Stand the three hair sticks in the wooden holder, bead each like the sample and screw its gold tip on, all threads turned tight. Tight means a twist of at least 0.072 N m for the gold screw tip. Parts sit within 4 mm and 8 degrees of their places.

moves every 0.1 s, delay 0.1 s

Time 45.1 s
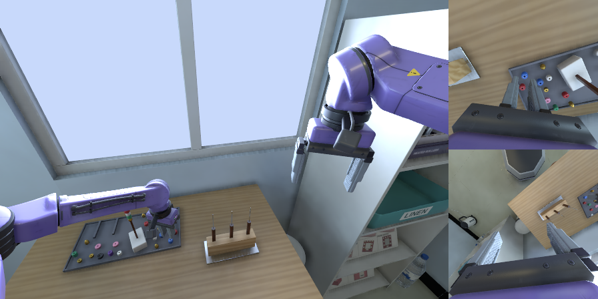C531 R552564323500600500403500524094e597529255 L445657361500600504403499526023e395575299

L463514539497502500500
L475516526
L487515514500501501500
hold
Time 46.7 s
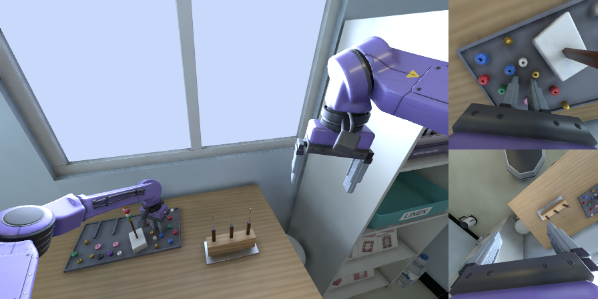C531 R552564323500600500403500524094e597529255 L433672374500600500404500529023e402581305

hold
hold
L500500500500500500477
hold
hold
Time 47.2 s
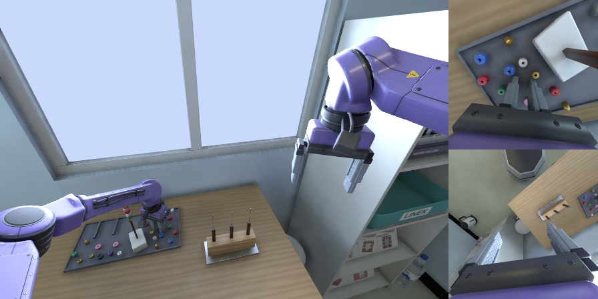C531 R552564323500600500403500524094e597529255 L433672374500600500404500529000e402581305

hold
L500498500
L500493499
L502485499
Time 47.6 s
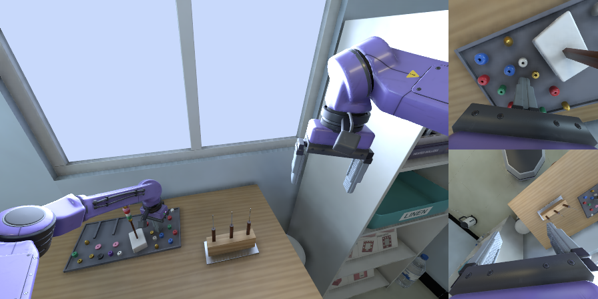C531 R552564323500600500403500524094e597529255 L433672374500600500404500529000e402581305

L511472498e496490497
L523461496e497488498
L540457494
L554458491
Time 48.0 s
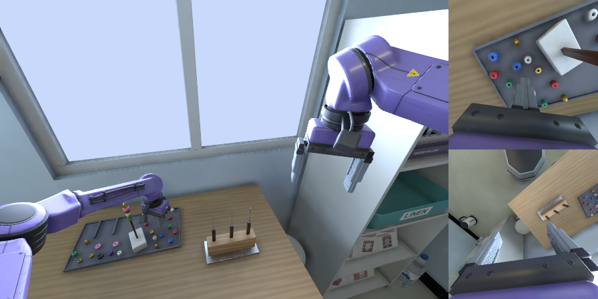C531 R552564323500600500403500524094e597529255 L439661373500600500404500529000e401577304

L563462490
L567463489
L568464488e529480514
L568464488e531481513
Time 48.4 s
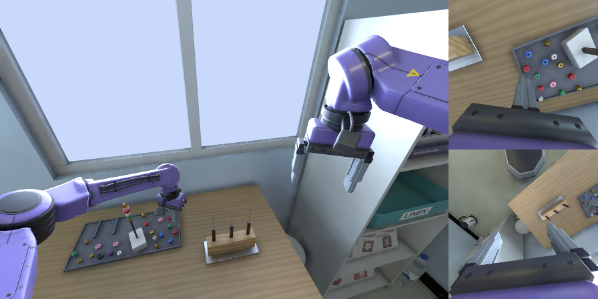C531 R552564323500600500403500524094e597529255 L459649370499600500404500529000e408571308

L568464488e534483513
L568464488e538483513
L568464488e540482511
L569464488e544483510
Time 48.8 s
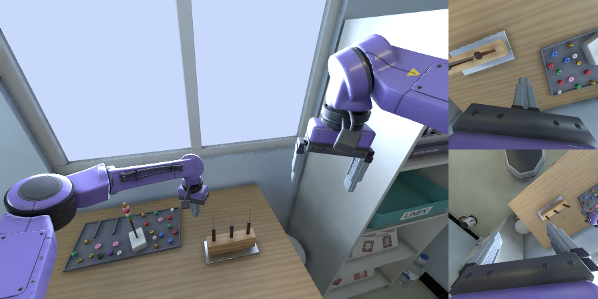C531 R552564323500600500403500524094e597529255 L480638366499600500404499529000e419565312

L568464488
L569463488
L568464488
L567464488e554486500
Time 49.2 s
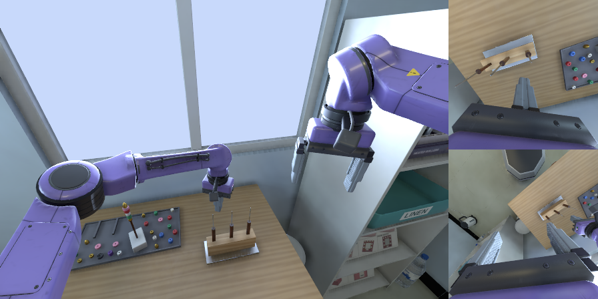C531 R552564323500600500403500524094e597529255 L504625362499600500404499529000e435559314

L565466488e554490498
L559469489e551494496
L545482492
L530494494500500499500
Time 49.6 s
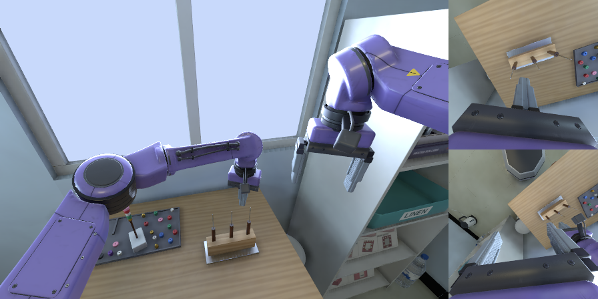C531 R552564323500600500403500524094e597529255 L521617360499600500404499529000e451556313

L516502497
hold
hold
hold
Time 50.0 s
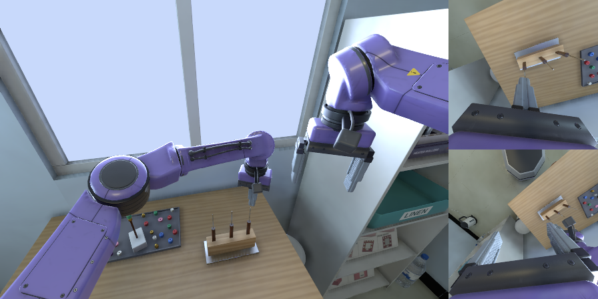C531 R552564323500600500403500524094e597529255 L525617359500600500404500529000e455557313

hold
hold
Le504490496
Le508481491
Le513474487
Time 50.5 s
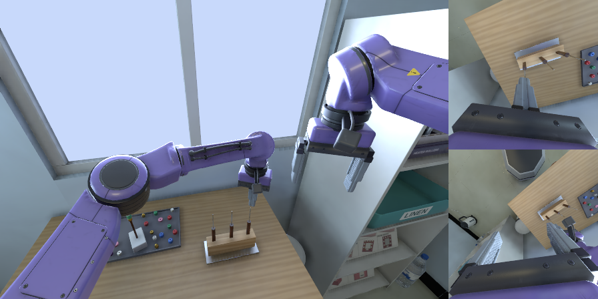C531 R552564323500600500403500524094e597529255 L525617359500600500404500529000e456555312

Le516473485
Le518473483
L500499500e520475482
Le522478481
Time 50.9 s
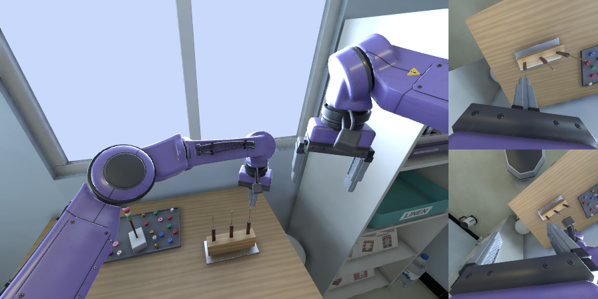C531 R552564323500600500403500524094e597529255 L525617359500600499404500529000e461546307

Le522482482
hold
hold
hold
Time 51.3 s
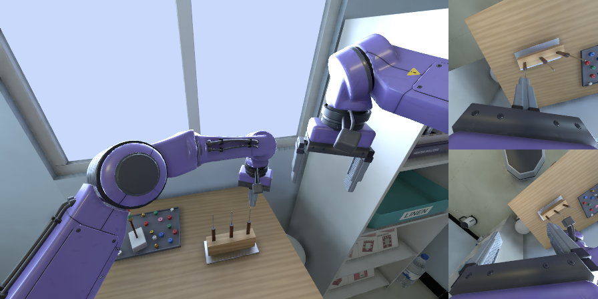C531 R552564323500600500403500524094e596529255 L525617359500600500404500529000e466542303

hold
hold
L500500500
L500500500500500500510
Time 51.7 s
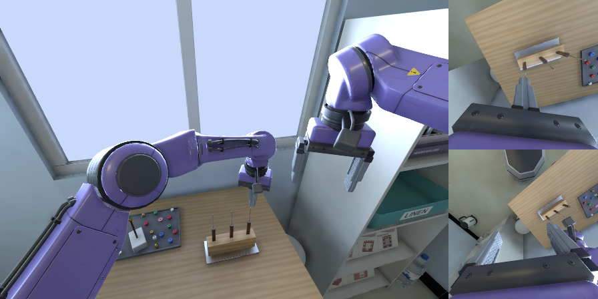C531 R552564323500600500403500524094e597529255 L525617359500600500404500529000e466542302

L495503502500500500506
L488506506
L475513512499500500507
L462520519498500501513
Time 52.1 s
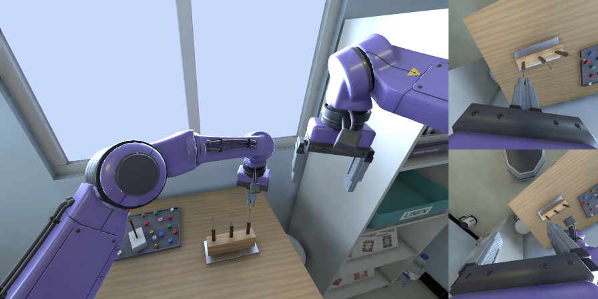C531 R552564323500600500403500524094e597529255 L522618360500600499404500529008e464542303

L449526523
L441529525498500501507
L436529524498500501500
L433529522
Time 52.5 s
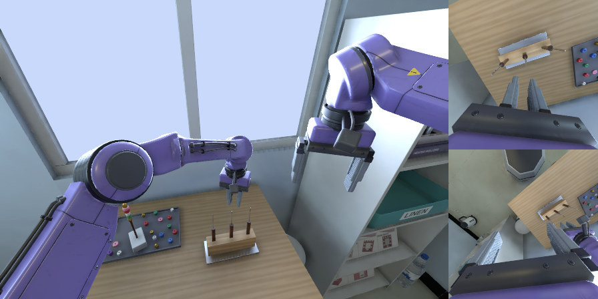C531 R552564323500600500403500524094e597529255 L502628369499600497404500529022e456544307

L430528519498500501500
L429527517
L428526513e458508506
L427525510
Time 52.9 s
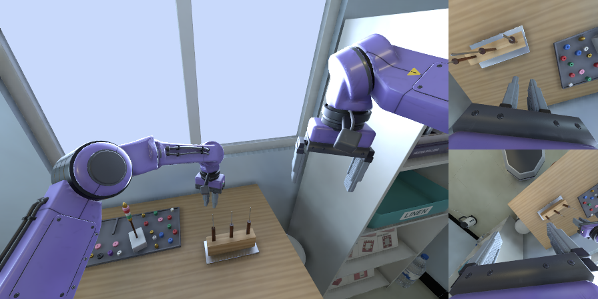C531 R552564323500600500403500524094e597529255 L480637374499600495404500529022e444547310

L426524507
L426524505499500500500
L427525502
L428527500499500501500
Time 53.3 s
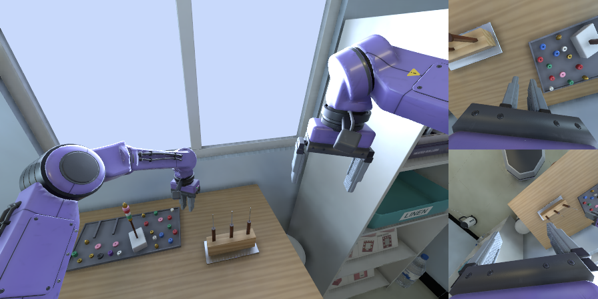C531 R552564323500600500403500524094e597529255 L460644375499600494404500529022e431550310

L429529496499500501500
L430531493e462515495
L435533490498500501500
L441534488
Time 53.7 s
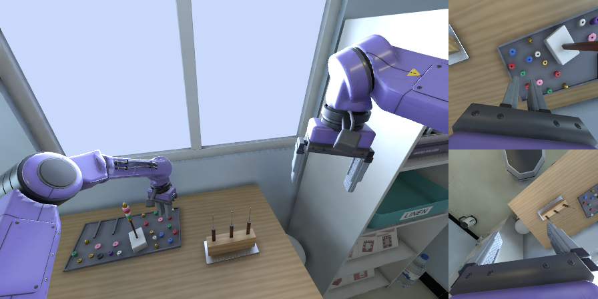C531 R552564323500600500403500524094e597529255 L438653374498600493404500529022e419554309

L458531490
L475526494
L489517497
hold
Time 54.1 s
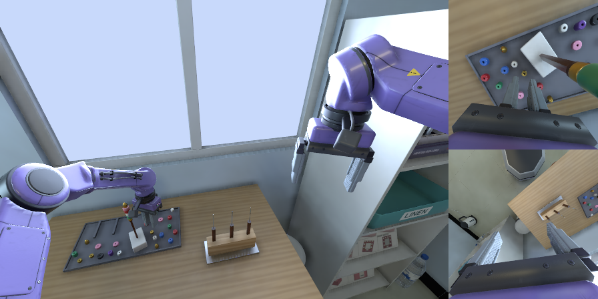C531 R552564323500600500403500524094e597529255 L427662371498600492404500529022e415559308

hold
hold
hold
L501503499500498500500
L501507498499496500500
